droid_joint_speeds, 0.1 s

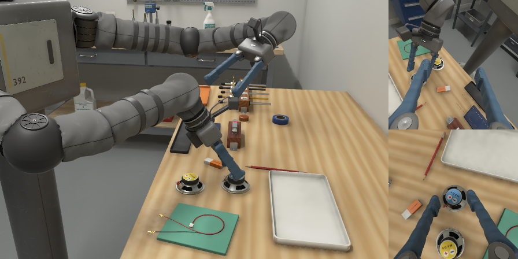R joints 72 8 -83 87 -150 78 16, 588 156 62, 40 39 -83, 69 -72 0, 60. L joints 72 49 -55 71 -106 142 -135, 512 263 242, -41 -71 -57, -89 45 7, 100. Camera 863 -628 516, -40 83 -39, 90 44 1

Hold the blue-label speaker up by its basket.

[-0.02, -0.08, -0.09, -0.18, 0.06, -0.17, 0.03, 0.53, 0.00, 0.00, 0.00, 0.01, 0.00, 0.00, 0.00, 0.19]
